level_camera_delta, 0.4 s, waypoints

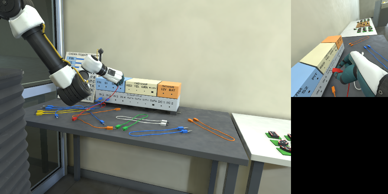R -143 195 1192, 15 63 76, 98 0 -19, 4, tips 17 33 124, 16 58 125, 6 45 63, -10 43 56, -22 42 51. Base. Camera 395, 1 23 97, 100 -6 0

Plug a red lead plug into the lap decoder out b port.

R577560511473529508496t500527488i505475489m500500500r500500500l500500500 B500500499
